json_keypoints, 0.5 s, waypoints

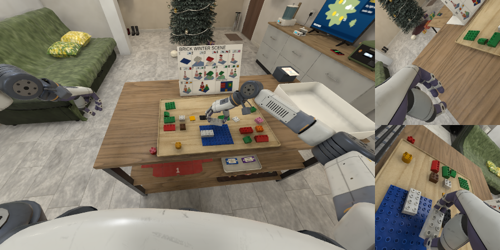R 566 -106 869, 0 0 -100, 13 99 0, 57, tips 15 10 125, 24 82 125, 6 82 125, -10 42 56, -22 42 51. L 469 429 991, 0 0 -100, -99 17 0, 16, tips 15 -31 124, 24 -62 126, 6 -62 125, -10 -40 66, -22 -39 60. Base. Head 5 51. Camera 126 7 1365, 62 6 -78, 9 -100 0
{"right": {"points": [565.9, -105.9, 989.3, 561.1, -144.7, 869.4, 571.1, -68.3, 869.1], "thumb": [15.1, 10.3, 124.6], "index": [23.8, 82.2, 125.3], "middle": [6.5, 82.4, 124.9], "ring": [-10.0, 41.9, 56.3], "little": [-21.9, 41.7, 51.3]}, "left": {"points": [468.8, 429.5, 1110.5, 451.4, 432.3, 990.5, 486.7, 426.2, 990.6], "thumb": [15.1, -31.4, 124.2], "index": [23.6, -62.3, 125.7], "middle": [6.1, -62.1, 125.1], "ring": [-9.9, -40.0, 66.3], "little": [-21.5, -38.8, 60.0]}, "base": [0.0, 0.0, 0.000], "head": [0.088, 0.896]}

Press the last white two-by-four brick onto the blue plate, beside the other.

{"right": {"points": [544.7, -56.2, 966.8, 550.4, -87.7, 847.0, 540.4, -26.1, 846.6], "thumb": [19.0, 54.4, 112.1], "index": [21.6, 57.6, 121.3], "middle": [6.1, 59.7, 118.9], "ring": [-10.5, 41.3, 56.9], "little": [-21.5, 41.7, 51.3]}, "left": {"points": [468.6, 429.8, 1110.6, 451.3, 432.4, 990.5, 486.5, 426.4, 990.6], "thumb": [15.4, -31.7, 124.5], "index": [23.6, -62.2, 125.7], "middle": [6.1, -62.9, 125.7], "ring": [-9.9, -40.0, 66.4], "little": [-21.4, -39.4, 59.7]}, "base": [-0.1, 0.0, 0.000]}
